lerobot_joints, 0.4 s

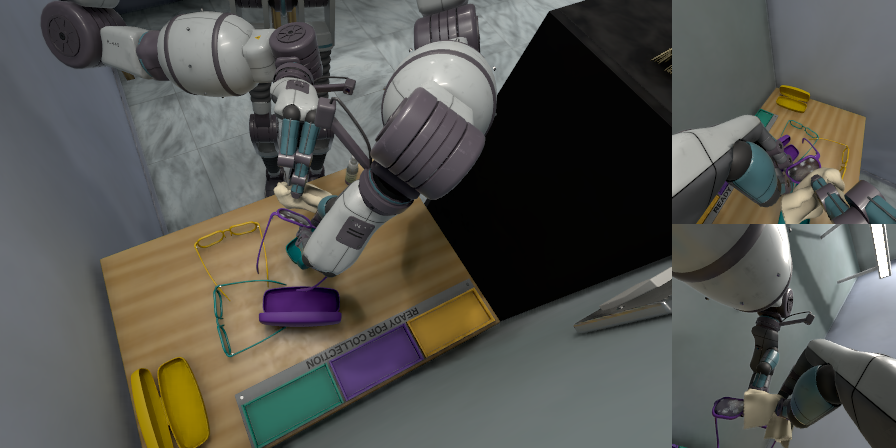R joints 34 26 -64 118 -59 -79 73, 623 -5 281, 84 -18 -52, 52 -1 85, 0, tips 21 47 153, 25 67 155, 9 56 79. L joints 49 13 -27 87 47 -101 19, 680 20 237, -50 -16 -85, -82 42 40, 0, tips 21 -47 152, 35 -63 155, 9 -66 154. Torso joints 562. Base. Camera 908 -6 743, -42 10 -90, 11 99 6
{"right_j1.pos": 33.6, "right_j2.pos": 25.9, "right_j3.pos": -64.4, "right_j4.pos": 117.8, "right_j5.pos": -58.6, "right_j6.pos": -78.8, "right_j7.pos": 72.8, "right_grip.pos": 0, "right_thumb_x.pos": 21.0, "right_thumb_y.pos": 47.3, "right_thumb_z.pos": 153.1, "right_index_x.pos": 24.7, "right_index_y.pos": 66.7, "right_index_z.pos": 155.1, "right_middle_x.pos": 8.7, "right_middle_y.pos": 55.6, "right_middle_z.pos": 78.8, "left_j1.pos": 48.7, "left_j2.pos": 12.9, "left_j3.pos": -26.5, "left_j4.pos": 87.4, "left_j5.pos": 47.1, "left_j6.pos": -101.2, "left_j7.pos": 18.8, "left_grip.pos": 0, "left_thumb_x.pos": 20.7, "left_thumb_y.pos": -46.9, "left_thumb_z.pos": 152.2, "left_index_x.pos": 34.8, "left_index_y.pos": -62.6, "left_index_z.pos": 154.6, "left_middle_x.pos": 9.2, "left_middle_y.pos": -65.7, "left_middle_z.pos": 154.1, "t1.pos": 561.7, "forward.pos": 0.0, "left.pos": 0.0, "turn_left.pos": 0.0}

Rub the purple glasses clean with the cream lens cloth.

{"right_j1.pos": 33.8, "right_j2.pos": 24.7, "right_j3.pos": -64.1, "right_j4.pos": 115.6, "right_j5.pos": -59.1, "right_j6.pos": -79.9, "right_j7.pos": 71.5, "right_grip.pos": 0, "right_thumb_x.pos": 22.0, "right_thumb_y.pos": 59.2, "right_thumb_z.pos": 149.9, "right_index_x.pos": 26.6, "right_index_y.pos": 54.9, "right_index_z.pos": 151.1, "right_middle_x.pos": 8.7, "right_middle_y.pos": 55.6, "right_middle_z.pos": 79.4, "left_j1.pos": 48.7, "left_j2.pos": 12.9, "left_j3.pos": -26.5, "left_j4.pos": 87.4, "left_j5.pos": 47.1, "left_j6.pos": -101.2, "left_j7.pos": 18.8, "left_grip.pos": 0, "left_thumb_x.pos": 24.7, "left_thumb_y.pos": -73.1, "left_thumb_z.pos": 141.1, "left_index_x.pos": 30.1, "left_index_y.pos": -48.9, "left_index_z.pos": 148.6, "left_middle_x.pos": 7.6, "left_middle_y.pos": -52.7, "left_middle_z.pos": 147.1, "t1.pos": 561.7, "forward.pos": 0.0, "left.pos": 0.0, "turn_left.pos": 0.0}
